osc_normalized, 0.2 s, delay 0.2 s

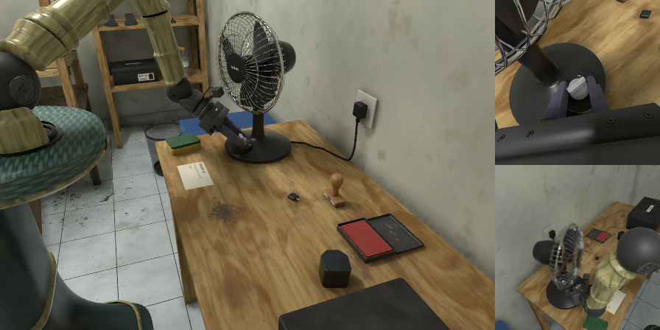R 556 179 55, 68 -42 -60, -53 -85 0, 31. Camera 265 -722 533, 28 81 -52, 94 -33 0

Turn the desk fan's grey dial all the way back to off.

[0.000, -0.003, 0.000, -0.005, 0.000, 0.241, 1.00]
